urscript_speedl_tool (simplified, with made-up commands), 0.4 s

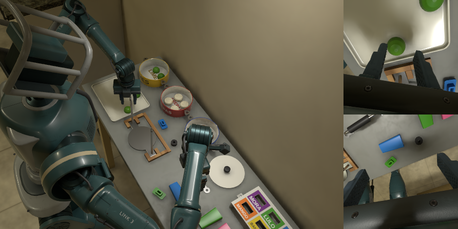R 107 967 502, 1 100 0, 33 0 -94, 110. L -141 1157 940, 1 100 0, 100 -1 3, 43. Base. Camera 1214, 3 80 60, 100 -4 0

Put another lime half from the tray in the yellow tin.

right: speedl(in_tool([0.000, 0.000, 0.000, 0.00, 0.00, 0.00]), a=5)
right: rq_move(0)
left: speedl(in_tool([-0.015, -0.010, 0.039, 0.00, 0.00, 0.07]), a=5)
left: rq_move(156)
set_base([0.000, 0.000, 0.000])
